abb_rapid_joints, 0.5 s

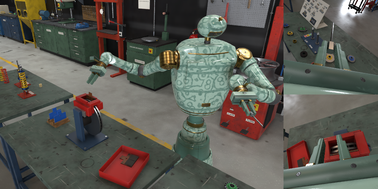R joints -52 19 105 101 -121 85 -43, -16 -739 412, 58 -54 -61, -74 -67 -10, 27. L joints 60 20 -63 119 32 -109 -82, 545 41 451, 94 -9 -32, -9 -100 0, 18. Torso joints 404. Base. Camera 1388 -555 960, -90 10 -42, 11 99 0
T_ROB_R: MoveAbsJ [-52.0,19.4,104.9,101.4,-121.5,85.3,-43.0], vmax, fine, tool0;
T_ROB_R: g_MoveTo 27.2;
T_ROB_L: MoveAbsJ [59.6,19.5,-63.2,118.9,31.7,-109.5,-81.9], vmax, fine, tool0;
T_ROB_L: g_MoveTo 17.6;
Set_torso [403.8];
Set_base [0.0,0.0,0.0];

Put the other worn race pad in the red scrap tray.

T_ROB_R: MoveAbsJ [-49.8,13.0,100.4,102.5,-124.0,79.6,-48.2], vmax, fine, tool0;
T_ROB_R: g_MoveTo 87.4;
T_ROB_L: g_MoveTo 0.4;
Set_base [-0.1,-0.1,0.0];
